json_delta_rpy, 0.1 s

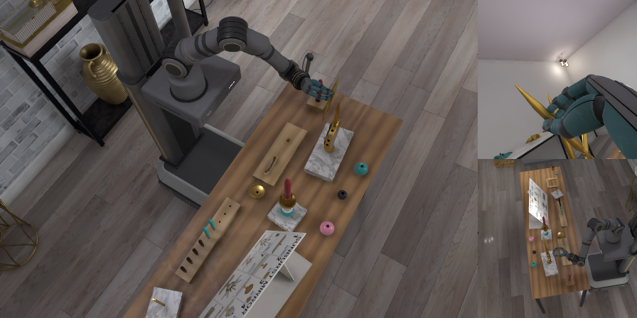R 571 140 1027, 100 7 0, 6 -85 53, 9, tips 12 29 105, 18 50 105, 3 49 105. Base. Camera 851 -629 2103, -33 34 -88, 83 55 -10

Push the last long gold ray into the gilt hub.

{"arm": {"position": {"x": 7.9, "y": 12.0, "z": -3.1}, "rotation": {"roll": -1.1, "pitch": -0.4, "yaw": 0.8}, "grip": 0.00}}
